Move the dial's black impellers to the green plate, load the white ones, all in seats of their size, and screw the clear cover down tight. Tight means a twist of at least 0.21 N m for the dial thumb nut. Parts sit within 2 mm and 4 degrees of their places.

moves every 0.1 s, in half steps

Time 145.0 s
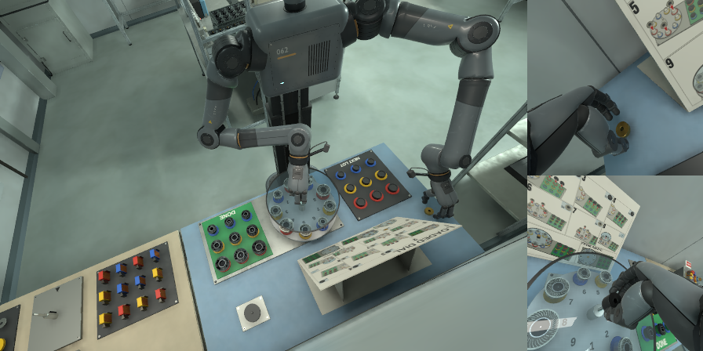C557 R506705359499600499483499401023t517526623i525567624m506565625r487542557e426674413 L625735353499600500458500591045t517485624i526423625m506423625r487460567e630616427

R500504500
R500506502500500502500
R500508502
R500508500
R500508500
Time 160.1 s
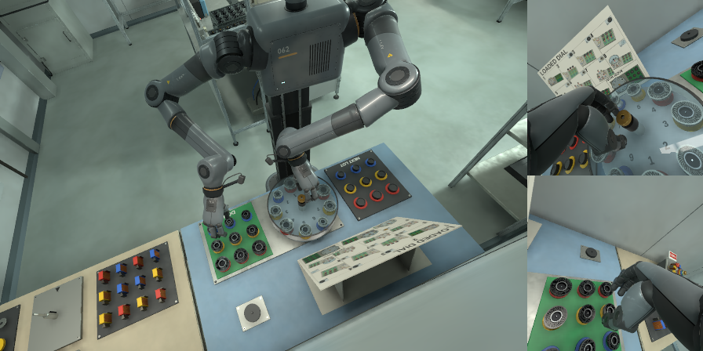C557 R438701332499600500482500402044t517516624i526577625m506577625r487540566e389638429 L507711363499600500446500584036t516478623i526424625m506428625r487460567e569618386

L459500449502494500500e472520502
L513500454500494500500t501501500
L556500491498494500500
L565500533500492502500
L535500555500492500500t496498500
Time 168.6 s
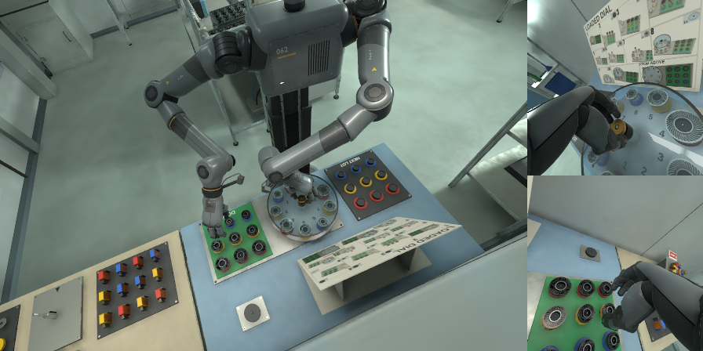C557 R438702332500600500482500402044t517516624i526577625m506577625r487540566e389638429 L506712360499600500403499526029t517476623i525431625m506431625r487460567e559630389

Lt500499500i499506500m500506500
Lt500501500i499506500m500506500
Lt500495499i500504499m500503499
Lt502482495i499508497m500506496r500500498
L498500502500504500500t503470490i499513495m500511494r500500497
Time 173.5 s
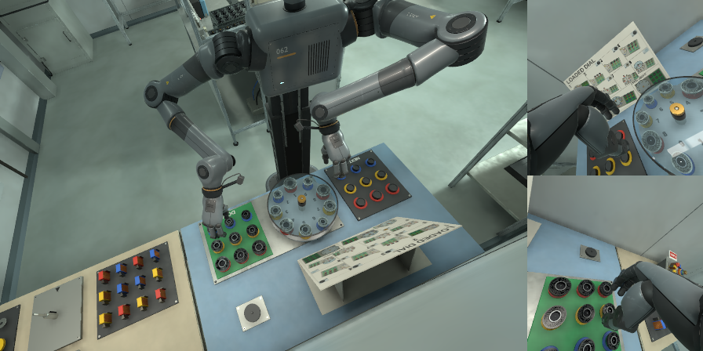C557 R438702332500600500482500402044t517516624i526577625m506577625r487540566e389638429 L533687374500600500458500591051t517487624i527420625m506420625r487460567e600596395

hold
hold
hold
hold
hold
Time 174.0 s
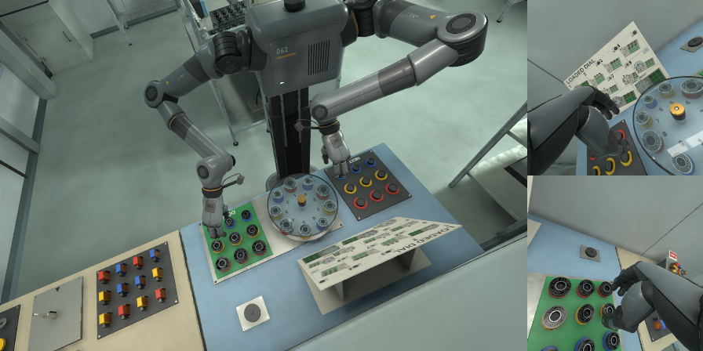C557 R438702332500600500482500402044t517516624i526577625m506577625r487540566e389638429 L533687374500600500458500591051t517487624i527420625m506420625r487460567e600596395

hold
hold
hold
hold
hold
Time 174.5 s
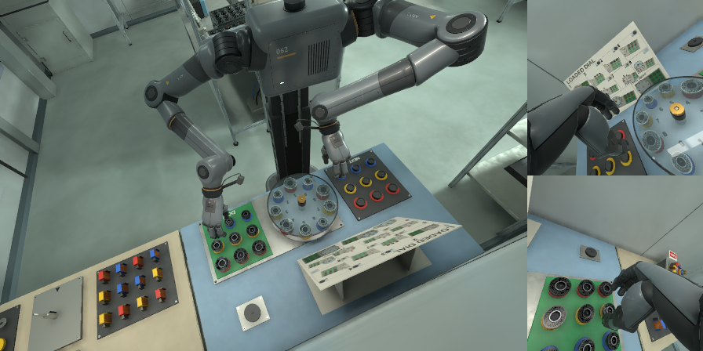C557 R438702332500600500482500402044t517516624i526577625m506577625r487540566e389638429 L533687374500600500458500591051t517487624i527420625m506420625r487460567e600596395

done
